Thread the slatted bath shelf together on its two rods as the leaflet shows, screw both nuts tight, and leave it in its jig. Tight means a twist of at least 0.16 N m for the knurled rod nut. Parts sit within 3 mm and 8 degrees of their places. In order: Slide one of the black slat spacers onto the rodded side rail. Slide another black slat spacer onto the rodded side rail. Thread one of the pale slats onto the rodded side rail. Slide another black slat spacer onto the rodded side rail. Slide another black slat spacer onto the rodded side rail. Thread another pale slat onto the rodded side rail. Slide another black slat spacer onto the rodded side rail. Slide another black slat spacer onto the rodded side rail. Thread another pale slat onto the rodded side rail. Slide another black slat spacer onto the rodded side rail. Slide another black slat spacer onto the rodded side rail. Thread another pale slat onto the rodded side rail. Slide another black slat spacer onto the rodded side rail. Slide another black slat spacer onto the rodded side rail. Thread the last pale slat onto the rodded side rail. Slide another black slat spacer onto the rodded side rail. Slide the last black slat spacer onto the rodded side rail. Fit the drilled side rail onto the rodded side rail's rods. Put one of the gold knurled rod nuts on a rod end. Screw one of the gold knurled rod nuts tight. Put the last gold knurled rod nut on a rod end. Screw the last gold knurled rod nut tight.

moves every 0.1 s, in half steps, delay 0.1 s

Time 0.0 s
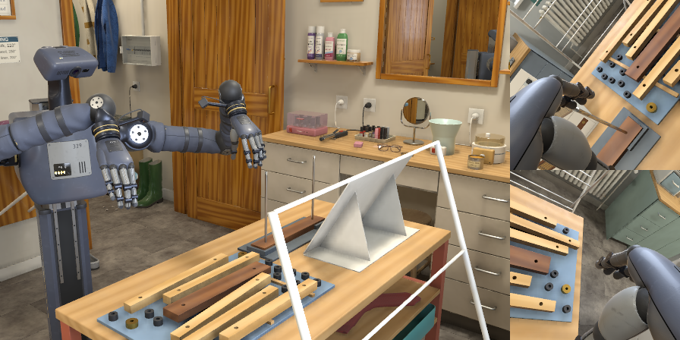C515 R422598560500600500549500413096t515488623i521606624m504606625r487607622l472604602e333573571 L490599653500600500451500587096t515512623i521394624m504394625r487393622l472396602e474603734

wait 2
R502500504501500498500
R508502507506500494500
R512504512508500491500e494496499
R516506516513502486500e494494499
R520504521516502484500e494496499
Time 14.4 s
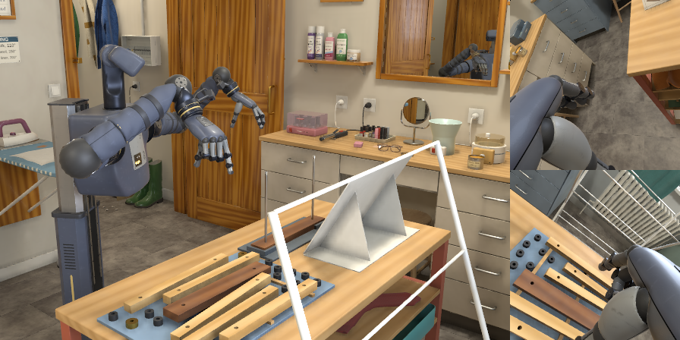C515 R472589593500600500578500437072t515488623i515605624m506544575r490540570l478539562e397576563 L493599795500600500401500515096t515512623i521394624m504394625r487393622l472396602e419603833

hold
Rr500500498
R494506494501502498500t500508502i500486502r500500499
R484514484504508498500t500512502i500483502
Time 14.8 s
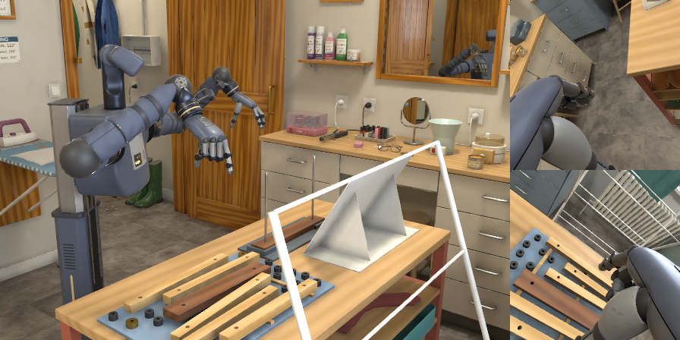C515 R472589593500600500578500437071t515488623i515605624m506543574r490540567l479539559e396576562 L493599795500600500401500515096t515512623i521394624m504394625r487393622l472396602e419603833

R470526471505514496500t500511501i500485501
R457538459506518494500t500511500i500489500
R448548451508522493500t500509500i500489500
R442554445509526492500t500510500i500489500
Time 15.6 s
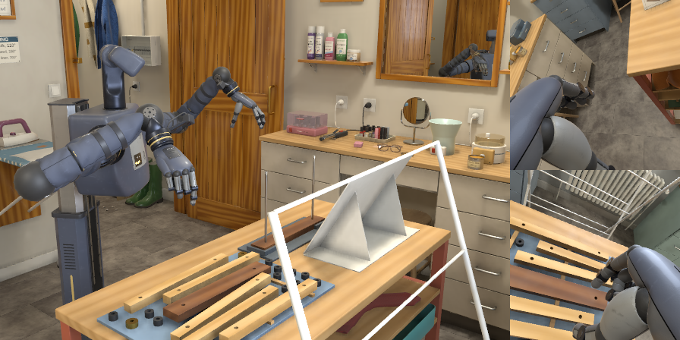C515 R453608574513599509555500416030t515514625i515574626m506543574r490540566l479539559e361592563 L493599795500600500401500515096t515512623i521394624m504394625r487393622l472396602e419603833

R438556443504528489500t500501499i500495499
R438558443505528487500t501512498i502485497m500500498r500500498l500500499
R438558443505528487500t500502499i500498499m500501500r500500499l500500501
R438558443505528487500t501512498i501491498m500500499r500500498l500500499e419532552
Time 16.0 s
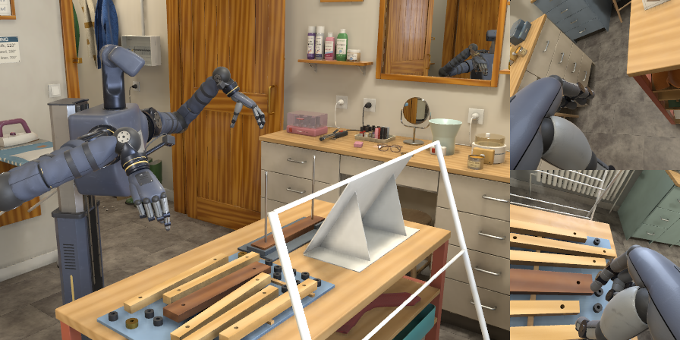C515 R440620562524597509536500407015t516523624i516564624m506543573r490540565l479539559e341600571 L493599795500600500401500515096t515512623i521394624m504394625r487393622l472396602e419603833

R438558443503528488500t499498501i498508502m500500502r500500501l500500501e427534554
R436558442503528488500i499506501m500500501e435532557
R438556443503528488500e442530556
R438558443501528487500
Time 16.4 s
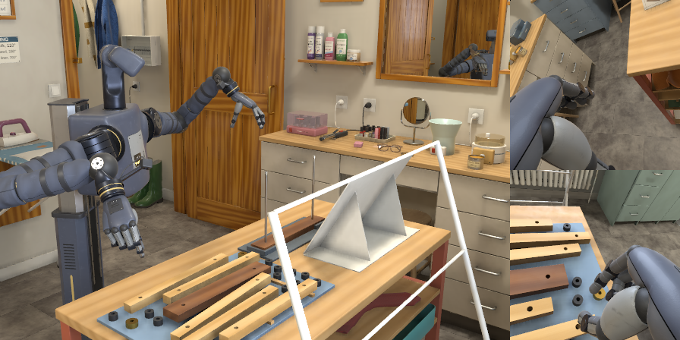C515 R428632550534594506517500401017t515524624i515569625m506543574r490540566l479539560e327607583 L493599795500600500401500515096t515512623i521394624m504394625r487393622l472396602e419603833

R444562449501528487500
R451568457500524488500
R465570468500518493500
R479572481e488506516
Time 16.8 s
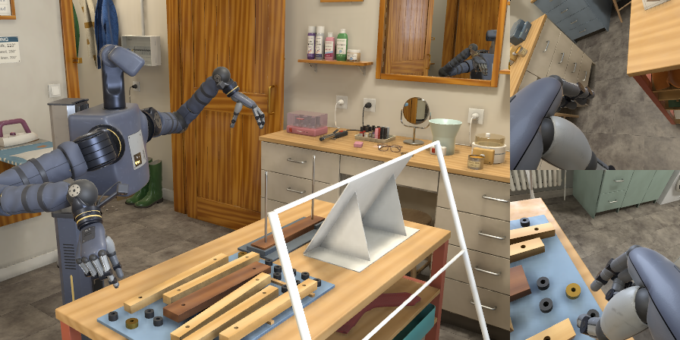C515 R417646539543590499498500400019t515523625i515570625m506544574r490540566l479539560e320612592 L493599795500600500401500515096t515512623i521394624m504394625r487393622l472396602e419603833

R490562489e492484502
R496546495e494474494
R498526499e501476491
R499512502e498486496
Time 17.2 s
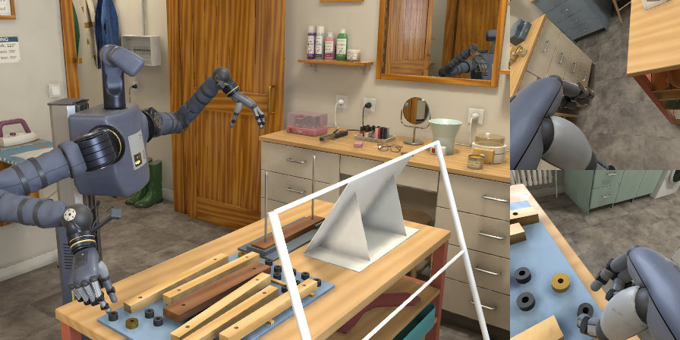C515 R415657537543590499496500400019t515523625i515570625m506544574r490540566l479539560e319608592 L493599795500600500401500515096t515512623i521394624m504394625r487393622l472396602e419603833

hold
hold
hold
R503502502
R506506506
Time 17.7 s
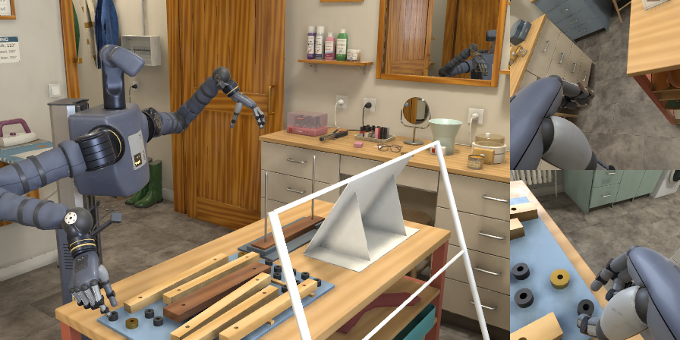C515 R415658537543590498496500400019t515523625i515570625m506544574r490540566l479539560e319607592 L493599795500600500401500515096t515512623i521394624m504394625r487393622l472396602e419603833

R503512506
R501516503e499492497
R498518499e501486494
R500516500t500506500i500497500e502486492
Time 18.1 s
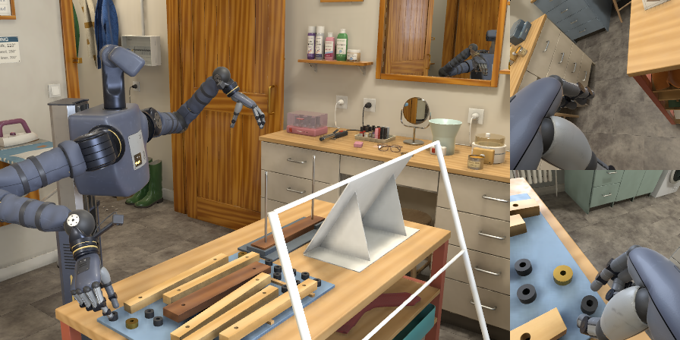C515 R415661538543590498496500400019t515523625i515570625m506544574r490540566l479539560e320606591 L493599795500600500401500515096t515512623i521394624m504394625r487393622l472396602e419603833

R500510500t500507500i500496500e500492496
Re498496499
Rt500505500i500496500
Rt500504500i500496500
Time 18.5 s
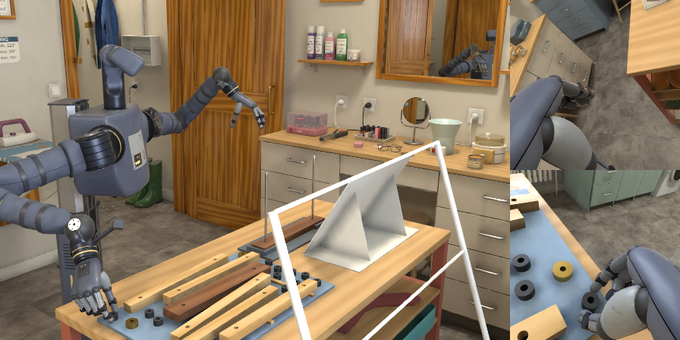C515 R415663538543590498496500400011t515529625i515567625m506544574r490540566l479539560e320605590 L493599795500600500401500515096t515512623i521394624m504394625r487393622l472396602e419603833

Rt500504500i500496500
Rt500505500i500496500
Rt500505498i500496499l500500499
Rt501510496i501491497m500500497r500500497l500500497
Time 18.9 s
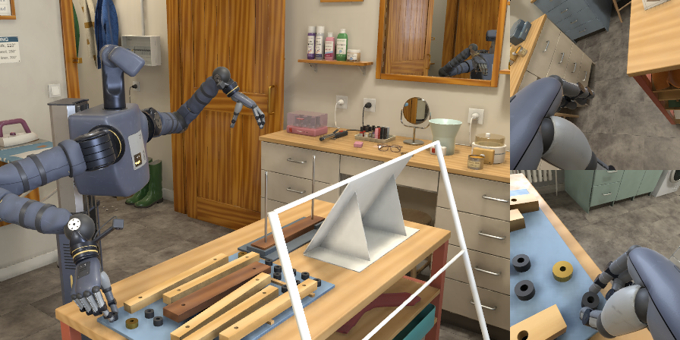C515 R415663538543590498496500400007t515532625i515565626m506544574r490540566l479539560e320605590 L493599795500600500401500515096t515512623i521394624m504394625r487393622l472396602e419603833

Rt501514495i502486495l501500497
R500498500i502487496m500500497r500500497
R500486500m500500497r500500497l501501498
R500468500m500500497r500500497l501500498
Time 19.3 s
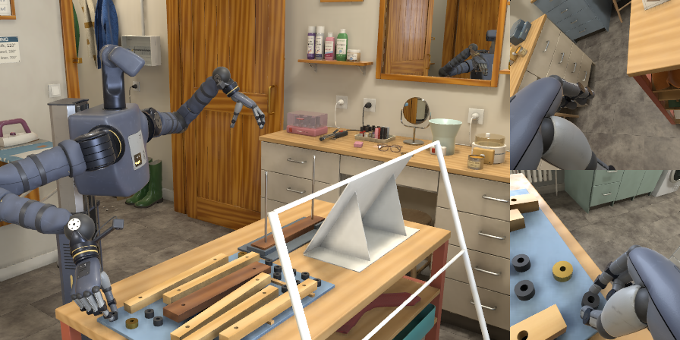C515 R415662538543590498496500400005t515533624i515563625m506544571r490540563l479539557e320605590 L493599795500600500401500515096t515512623i521394624m504394625r487393622l472396602e419603833

R502446504m500500497r500500497l500500498
R508430509501498498500m500500497r500500497l500500498
R524428526501488498500
R544432544500478500500m500500497r500501497l500501498
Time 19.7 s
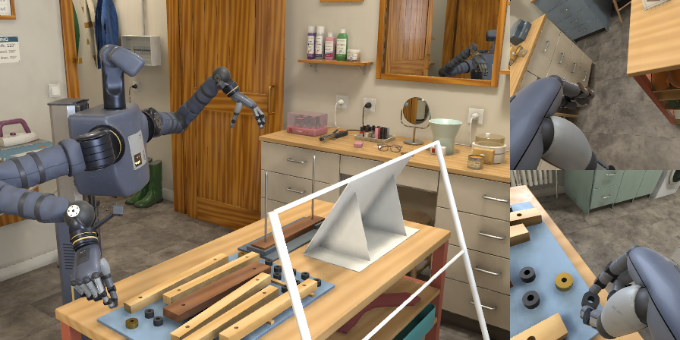C515 R417650540544590499497500400005t515533624i515563625m506544567r491540559l479540554e319600590 L493599795500600500401500515096t515512623i521394624m504394625r487393622l472396602e419603833

R565440563500470500500e520484474
R577448578500464500500m500500497l500501498e532490465
R583450583500462500500e539492458
R582450585500462500500i502487496m500501498r499501499l500501499e553492452
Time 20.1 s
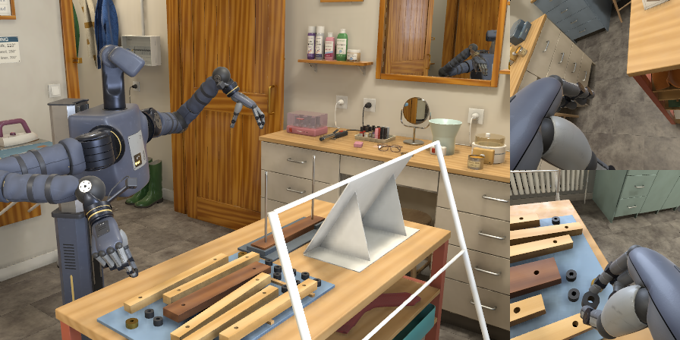C515 R431638554543590509520500402005t515533624i515563625m507544564r491541557l479541552e325597583 L493599795500600500401500515096t515512623i521394624m504394625r487393622l472396602e419603833

R582450585500462500500e558490448
R582450585501462498500e572490447
R582450585501462498500r500502499e580494447
R585448584501462498500
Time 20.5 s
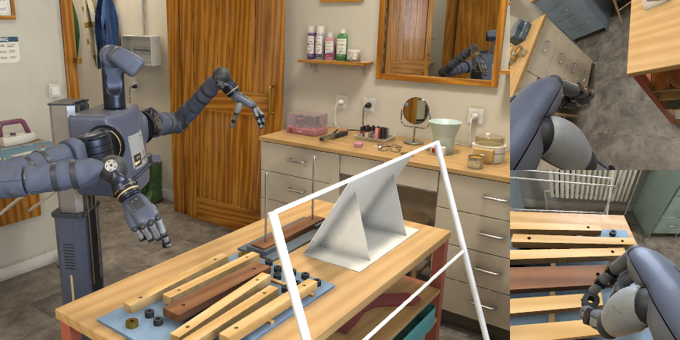C515 R448627573539590520546500411006t515533624i515563625m507545563r490542556l478542551e340595571 L493599795500600500401500515096t515512623i521394624m504394625r487393622l472396602e419603833

R585450584500462500500
R582450585500462500500
R584450586500462500500
R584450586501462498500
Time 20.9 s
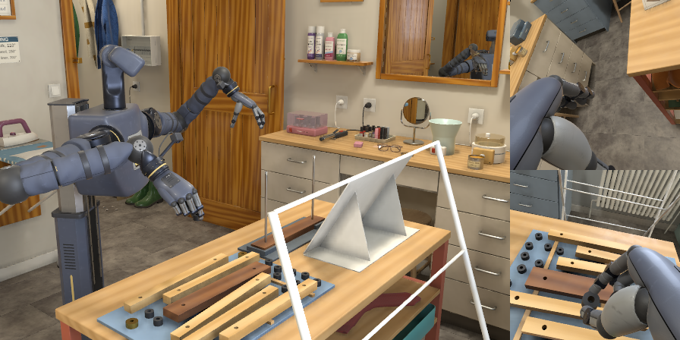C515 R465617592532590530569500428006t515533624i515563625m507545563r490543556l478542551e363590562 L493599795500600500401500515096t515512623i521394624m504394625r487393622l472396602e419603833

R584448586501462498500
R582448585501462498500
R582450585500462500500e618468504
R582452585500462500500e616462515
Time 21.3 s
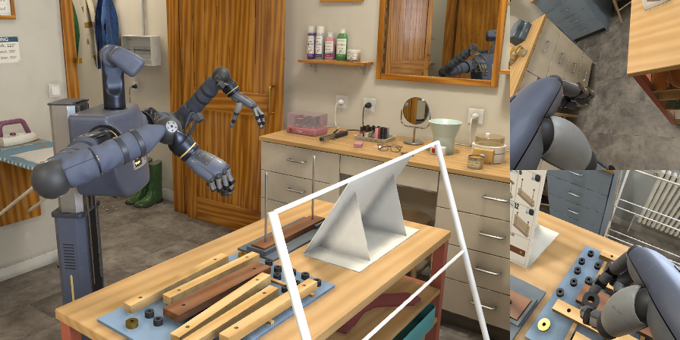C515 R483606610522590538586500450006t515533624i515563625m507545563r490543556l478542551e389585560 L493599795500600500401500515096t515512623i521394624m504394625r487393622l472396602e419603833

R576460579501468498500
R568472574501476498500
R558484566501486498500
R550490557
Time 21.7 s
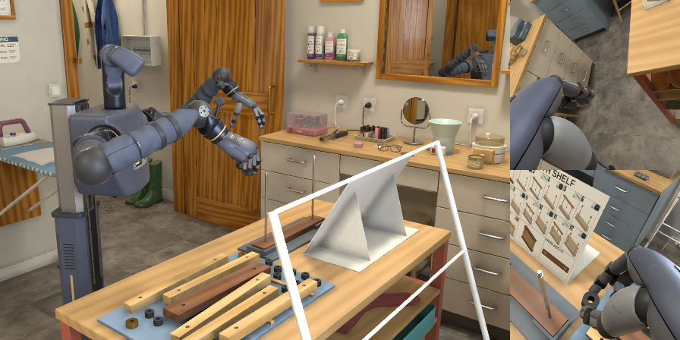C515 R498598627513590542595500470006t515533624i515563625m507545563r490543556l478542551e410579566 L493599795500600500401500515096t515512623i521394624m504394625r487393622l472396602e419603833

R538496543
R524500530
R512502516
hold
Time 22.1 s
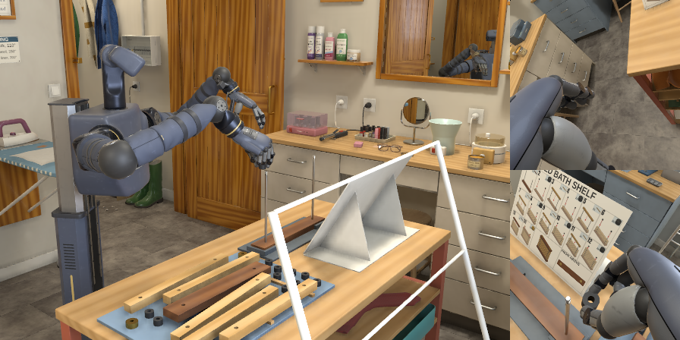C515 R505598636513590542596500470006t515533624i515563625m507545563r490543556l478542551e418578569 L493599795500600500401500515096t515512623i521394624m504394625r487393622l472396602e419603833

hold
hold
R504504509
R507508520
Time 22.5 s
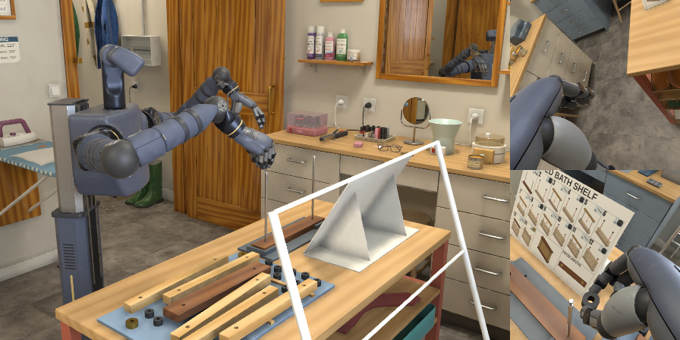C515 R505598636513590542595500470006t515533624i515563625m507545563r490543556l478542551e419578570 L493599795500600500401500515096t515512623i521394624m504394625r487393622l472396602e419603833

R508508526
R507508523
R504508516e509490508
R503506511e505496503
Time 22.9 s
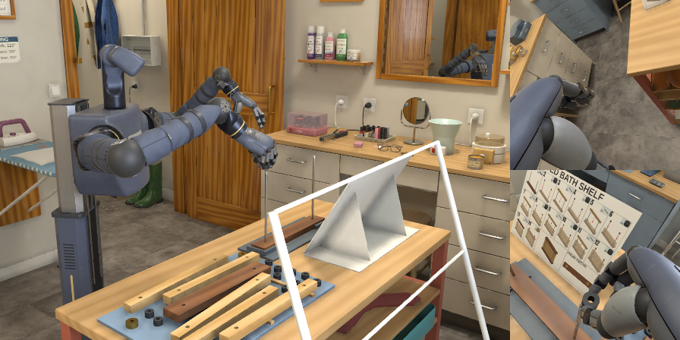C515 R507600641513590542595500470006t515533624i515563625m507545563r490543556l478542551e422577572 L493599795500600500401500515096t515512623i521394624m504394625r487393622l472396602e419603833

R500504504e503500502
R500506500
R501508498
R500510500
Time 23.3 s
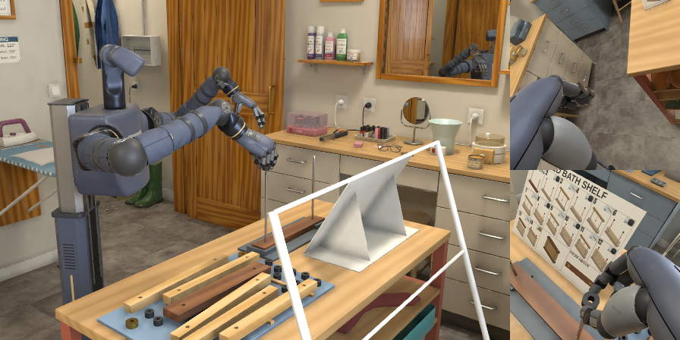C515 R507601642513590542595500470006t515533624i515563625m507545563r490543556l478542551e423577572 L493599795500600500401500515096t515512623i521394624m504394625r487393622l472396602e419603833

R500516500
R500524500
R500538500
R500552500
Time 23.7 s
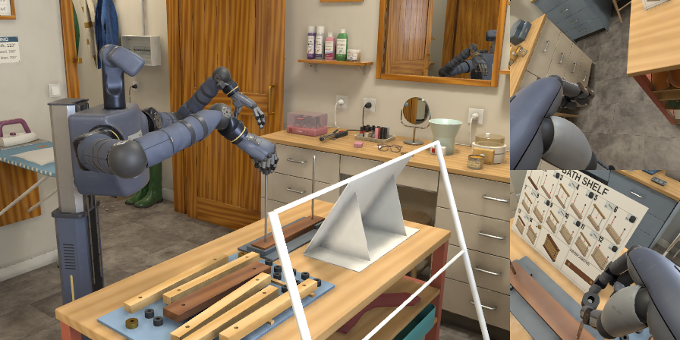C515 R508605642513590542595500470006t515533624i515563625m507545563r490543556l478542551e422580571 L493599795500600500401500515096t515512623i521394624m504394625r487393622l472396602e419603833

R498570499
R498584499
R500590500e496532495
R500592500e496530495
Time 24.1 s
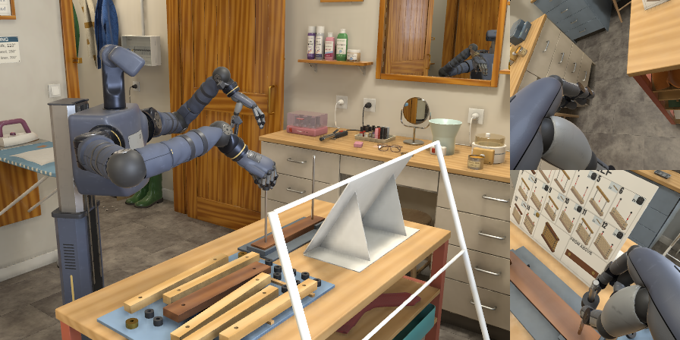C515 R507621642513590542596500470006t515533624i515563625m507545563r490543556l478542551e421586570 L493599795500600500401500515096t515512623i521394624m504394625r487393622l472396602e419603833

R501592498e499530497
R500594500
R500592500
R498586499
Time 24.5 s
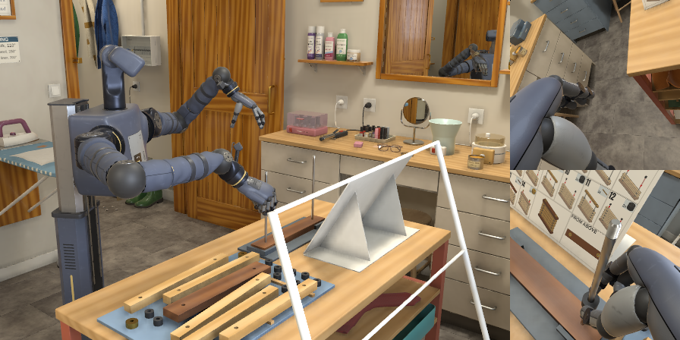C515 R508641642513590542596500470006t515533624i515563625m507545563r490543556l478542551e422594570 L493599795500600500401500515096t515512623i521394624m504394625r487393622l472396602e419603833

R498574499
R500560500
R500542500
R500528500t500510497i502490497
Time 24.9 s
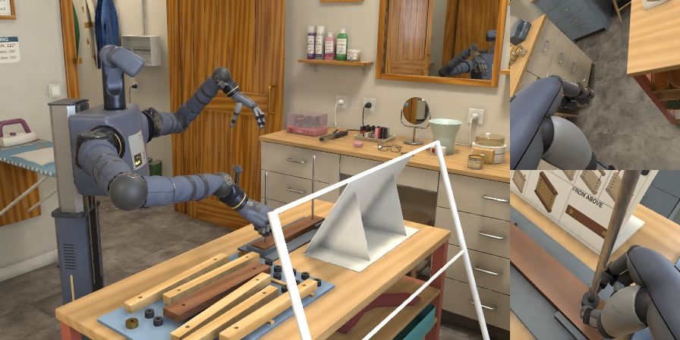C515 R508655642513590542596500470006t515533624i515563625m507545563r490543556l478542551e422600571 L493599795500600500401500515096t515512623i521394624m504394625r487393622l472396602e419603833

R498514499t500503499i501497499
Rt500499500i500501500
Rt500498500i499502500
Rt500497500i499503500
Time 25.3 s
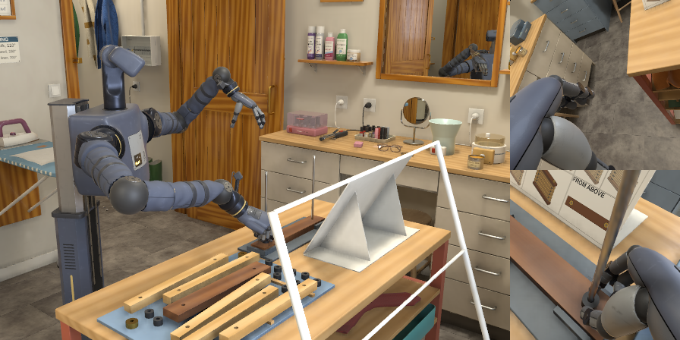C515 R507658642513590542595500470008t515532624i516565625m507545563r490543556l478542551e422601571 L493599795500600500401500515096t515512623i521394624m504394625r487393622l472396602e419603833

Rt500496500i500504500
Rt500493500i500505500m500499505r500498504l501498502
Rt500494500i500503500m500499506l501498503
Rt500495500m500500506r500498507l501498506
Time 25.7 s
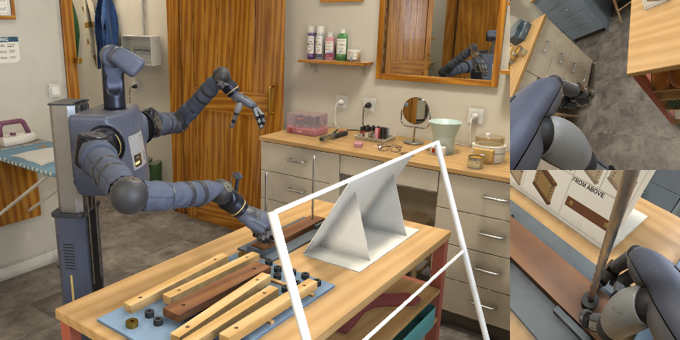C515 R507658642513590542595500470015t515526624i515570625m507544565r490542558l479541552e422601571 L493599795500600500401500515096t515512623i521394624m504394625r487393622l472396602e419603833

Rm500500506r500500504l500499505
Rm500500502r500500504
Rm500500502l500500502
Rm500500502r500500502l500500502
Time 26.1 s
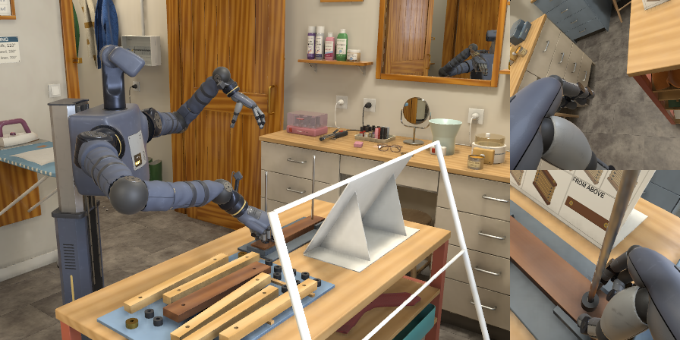C515 R507658642513590542595500470019t515523624i515570625m507544572r490541564l479539559e422601571 L493599795500600500401500515096t515512623i521394624m504394625r487393622l472396602e419603833

Rr500500502
hold
R499498497m500500502r500499501
R496490486
R491480472e477478484
R482472452
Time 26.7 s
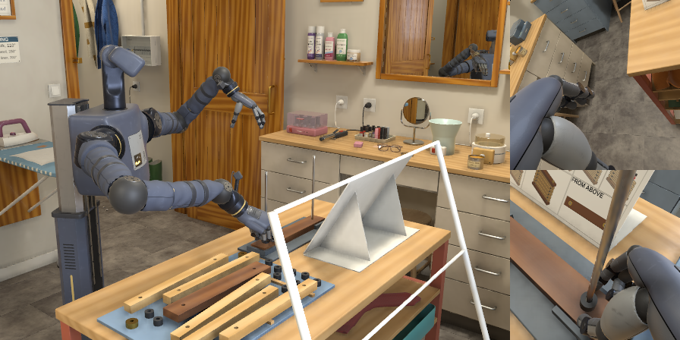C515 R507656639513590542595500470019t515523624i515570625m507544574r490540566l478539560e420599570 L493599795500600500401500515096t515512623i521394624m504394625r487393622l472396602e419603833

R471468435500502500500
R461474428500514500500
R450482427500530500500
R436490419500540500500
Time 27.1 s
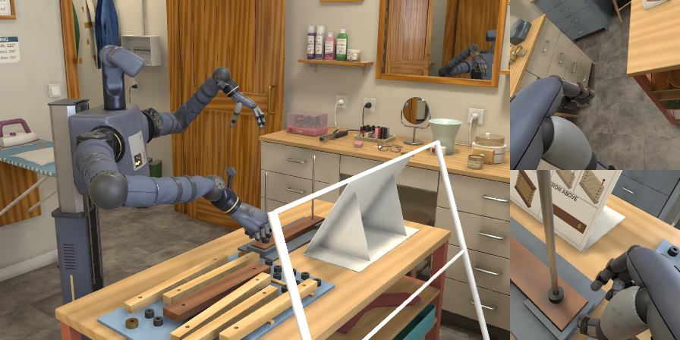C515 R500651626516590541593500464019t515523624i515570625m507544574r490540566l478539560e406596564 L493599795500600500401500515096t515512623i521394624m504394625r487393622l472396602e419603833

R428490409500544500500
R422492404499546502500
R421492401499548502500
R421494401502548501500
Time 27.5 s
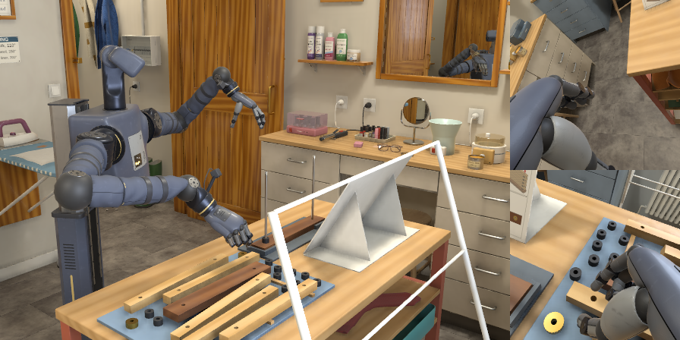C515 R485649607529590533576500435019t515523624i515570625m507544574r490540566l478539560e384594560 L493599795500600500401500515096t515512623i521394624m504394625r487393622l472396602e419603833

R422494404500546500500
R422494404499546502500
R422494404499548502500
R422492404500548500500
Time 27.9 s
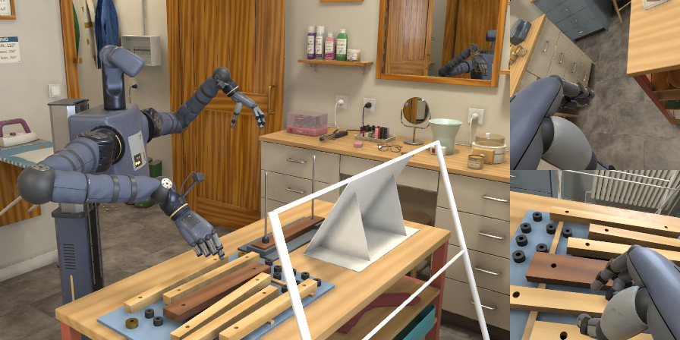C515 R469647585538590522550500413019t515523624i515570625m507544574r490540566l478539560e365589562 L493599795500600500401500515096t515512623i521394624m504394625r487393622l472396602e419603833

R424492405500546500500e423490520
R425492403500546500500
R425494403500548500500
R424496405501548503500
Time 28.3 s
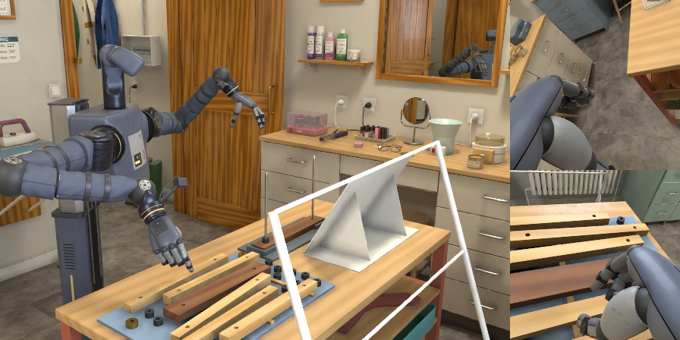C515 R453646564544589508517500401019t515523624i515570625m507544574r490540566l478539560e349587567 L493599795500600500401500515096t515512623i521394624m504394625r487393622l472396602e419603833

R428494409499546502500
R442504425499542502500
R456520444500534500500
R471542462500518500500
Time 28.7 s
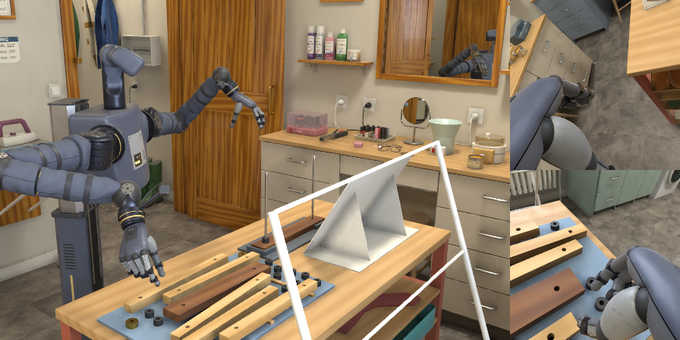C515 R439646546544590494485500401019t515523624i515570625m507544574r490540566l478539560e343585570 L493599795500600500401500515096t515512623i521394624m504394625r487393622l472396602e419603833

R482558476
R493552489
R498536496e507508495
R500518500
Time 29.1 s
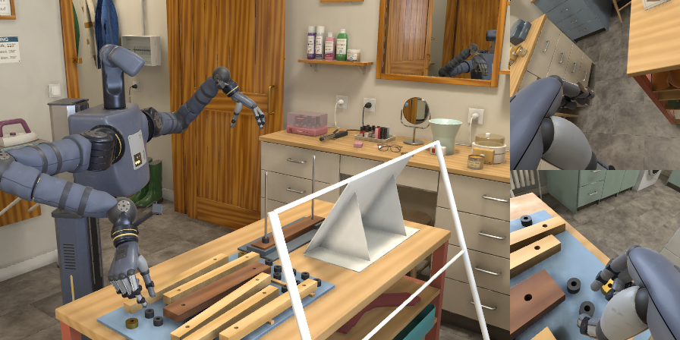C515 R436657541543590491480500402019t515523624i515570625m507544574r490540566l478539560e345585569 L493599795500600500401500515096t515512623i521394624m504394625r487393622l472396602e419603833

hold
hold
hold
R500514500
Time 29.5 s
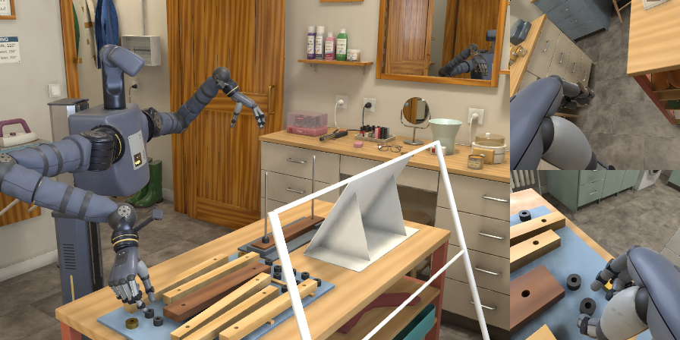C515 R436658541543590491480500402019t515523624i515570625m507544574r490540566l478539560e345586569 L493599795500600500401500515096t515512623i521394624m504394625r487393622l472396602e419603833

R500526500500502500500
R500526500
R500518500t500504500i500497500
Ri500496500
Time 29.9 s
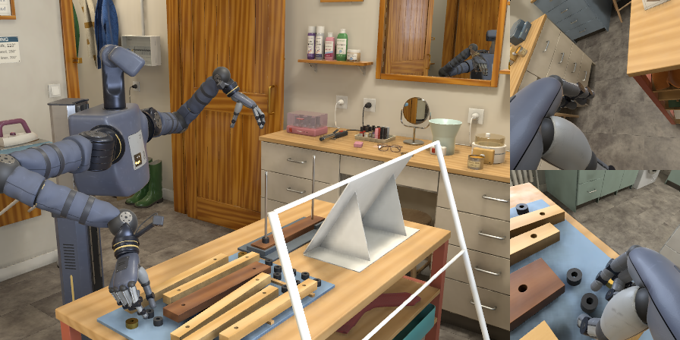C515 R436663541543590491479500402018t515523624i515570625m507544574r490540566l478539560e347586568 L493599795500600500401500515096t515512623i521394624m504394625r487393622l472396602e419603833

R500502500t500504500
Rt500504500i500496500
Ri500496500
Rt500504500i500496500
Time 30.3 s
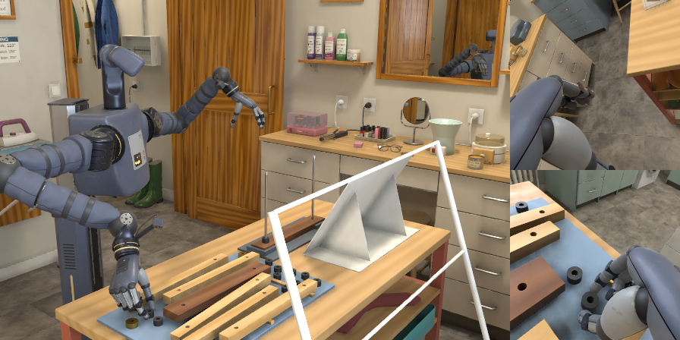C515 R436663541543590491479500402011t515529624i515565625m507544574r490540566l478539560e347586568 L493599795500600500401500515096t515512623i521394624m504394625r487393622l472396602e419603833

Rt500504500i500496500
Ri500496500
Rt500501499i500498499
Rt500506498i501493498m500500498r500500499l501500499
Rt501512496i502488496m500500497r500500497l501500497
Rt501514496i502487496
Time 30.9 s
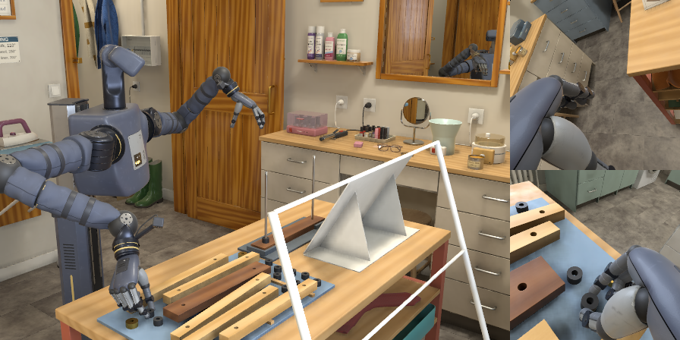C515 R436663541543590491479500402007t515530624i515562625m507544574r490540565l479539559e347586568 L493599795500600500401500515096t515512623i521394624m504394625r487393622l472396602e419603833

R500498500m500500497r500500497l501500497
R500484500m500500497r500500497l501500497
R499468502m500500497
R501444505m500500497r500500497l500500498
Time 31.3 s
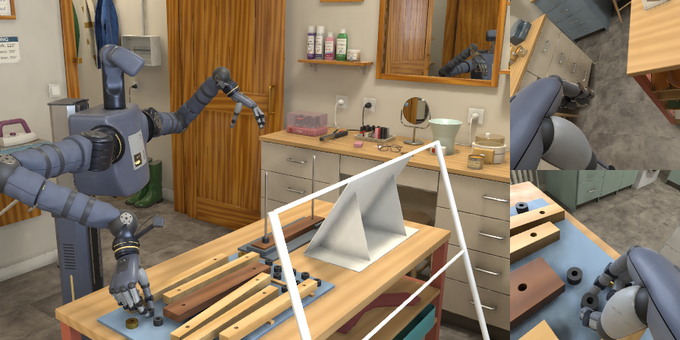C515 R436661541543590491479500402006t515531624i515562625m507544570r490540561l480539555e346586568 L493599795500600500401500515096t515512623i521394624m504394625r487393622l472396602e419603833

R509428512500498500500m500500497r500500497l500500498
R527420537500490500500
R544422563500482500500m500500497r500501498l500501498
R559430581500478500500
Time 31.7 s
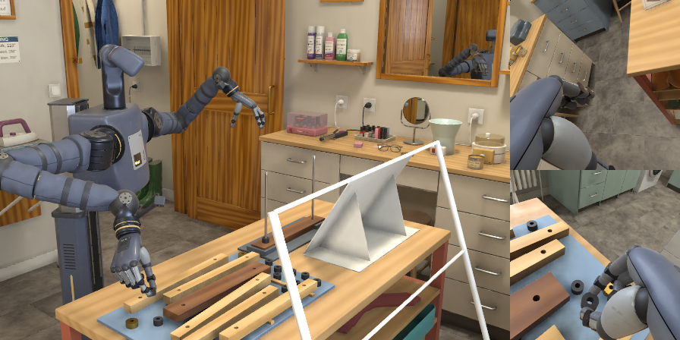C515 R439646547544590493484500401006t515531624i515562625m507544567r491540558l479539553e345585569 L493599795500600500401500515096t515512623i521394624m504394625r487393622l472396602e419603833

R568438590500476500500m500500497
R569442596500476500500m500501498r499501499l500501499
R569444596500476500500
R569444596500474500500
